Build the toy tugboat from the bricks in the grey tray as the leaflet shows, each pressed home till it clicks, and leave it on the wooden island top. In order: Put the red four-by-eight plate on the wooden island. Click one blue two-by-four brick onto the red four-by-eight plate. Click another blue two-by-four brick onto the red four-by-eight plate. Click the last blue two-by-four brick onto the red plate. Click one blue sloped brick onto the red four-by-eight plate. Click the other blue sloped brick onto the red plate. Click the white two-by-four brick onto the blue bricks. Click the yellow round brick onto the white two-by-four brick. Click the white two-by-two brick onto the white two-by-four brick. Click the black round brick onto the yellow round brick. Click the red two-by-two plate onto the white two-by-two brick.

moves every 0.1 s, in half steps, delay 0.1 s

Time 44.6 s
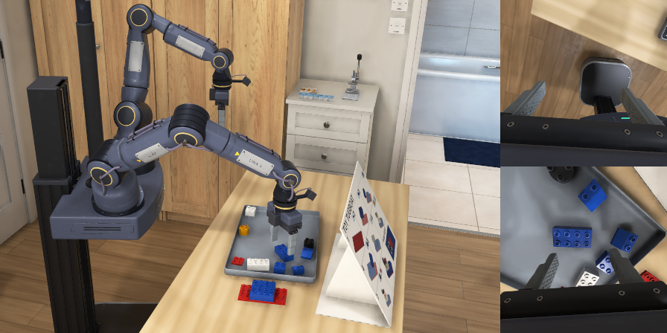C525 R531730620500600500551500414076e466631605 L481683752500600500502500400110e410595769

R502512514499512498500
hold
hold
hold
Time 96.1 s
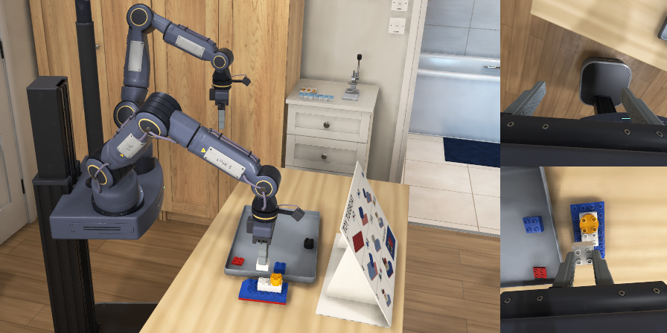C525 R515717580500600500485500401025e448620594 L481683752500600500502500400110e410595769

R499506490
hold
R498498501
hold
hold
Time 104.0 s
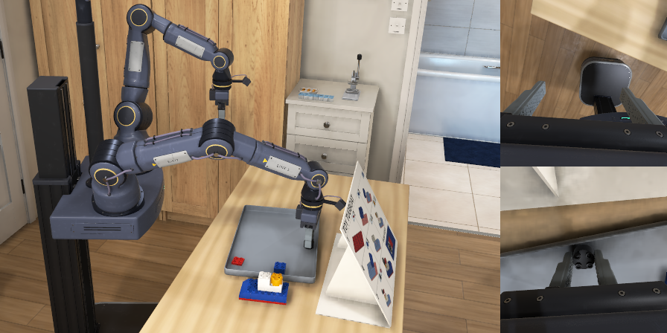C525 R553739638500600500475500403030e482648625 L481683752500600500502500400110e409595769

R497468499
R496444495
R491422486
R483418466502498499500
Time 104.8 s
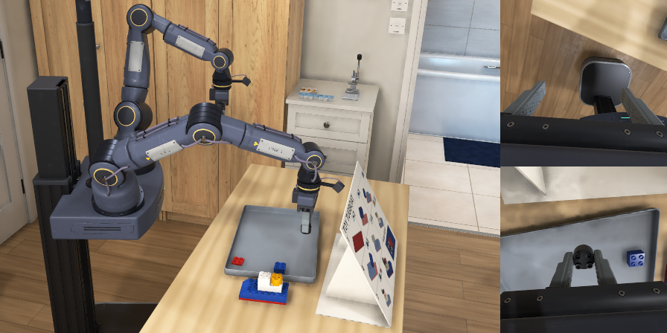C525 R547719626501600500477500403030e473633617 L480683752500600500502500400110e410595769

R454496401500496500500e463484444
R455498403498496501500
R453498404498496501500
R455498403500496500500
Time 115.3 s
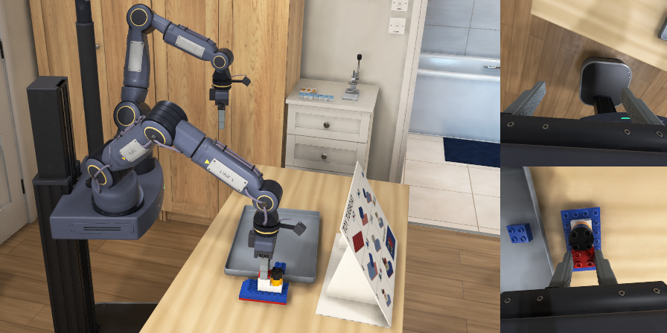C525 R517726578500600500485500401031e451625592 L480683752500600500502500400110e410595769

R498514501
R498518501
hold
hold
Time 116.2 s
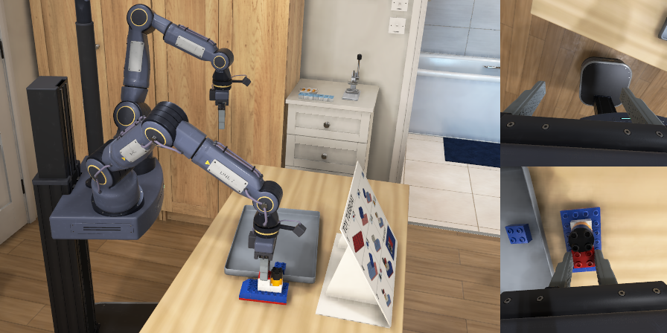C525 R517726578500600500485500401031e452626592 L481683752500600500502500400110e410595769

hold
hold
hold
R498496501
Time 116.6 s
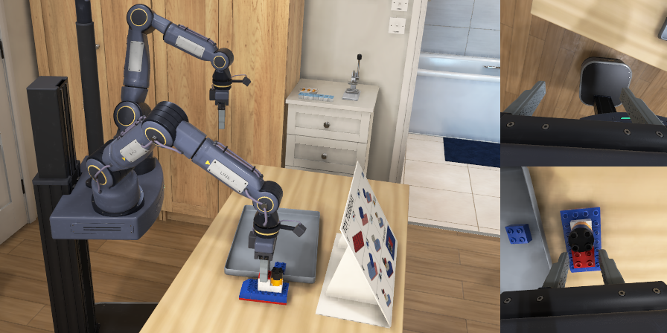C525 R517726578500600500485500401043e452625592 L481683752500600500502500400110e410595769

R496486501
R497474503500500500517
R497460503
R494448502
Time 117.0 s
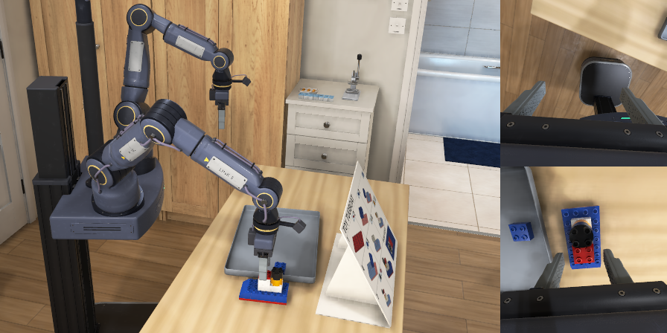C525 R516723578500600500485500401060e451624592 L480683752500600500502500400110e410595769

R487436504
R477432507
R467430508e456464508
R459432511
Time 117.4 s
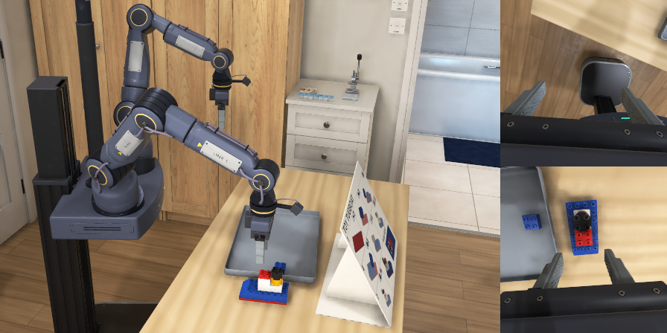C525 R513710579500600500485500401060e445618595 L481683752500600500502500400110e410595769

R457442511
R460454513
R469470508
R478480505
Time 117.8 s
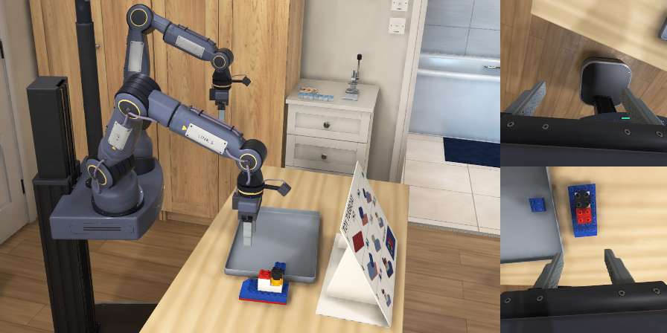C525 R505699581500600500485500401060e435610597 L480683752500600500502500400110e410595769

R489490504
hold
hold
hold
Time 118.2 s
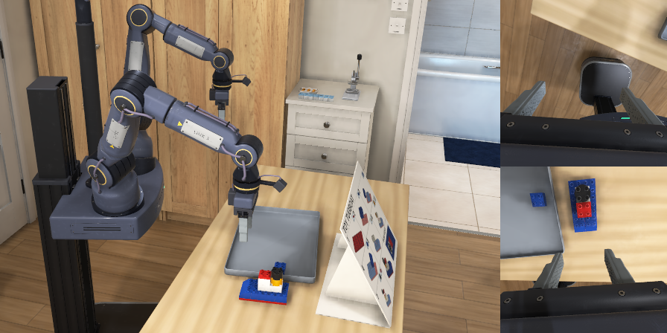C525 R503697582500600500485500401060e432608598 L481683752500600500502500400110e410595769

hold
hold
hold
hold
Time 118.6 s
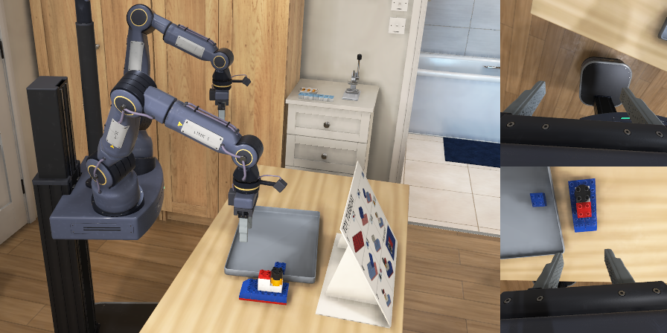C525 R503697581500600500485500401060e432608598 L481683752500600500502500400110e410595769

hold
hold
hold
hold
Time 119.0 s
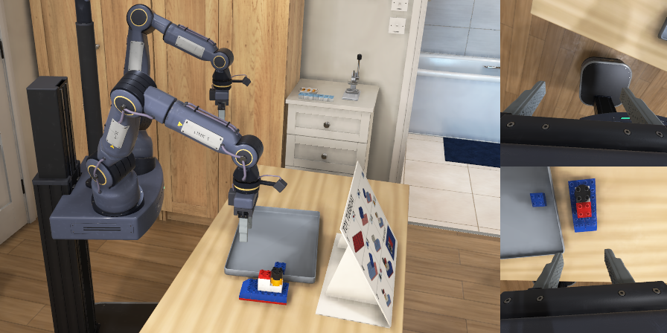C525 R503697581500600500485500401060e432608598 L481683752500600500502500400110e410595769

done
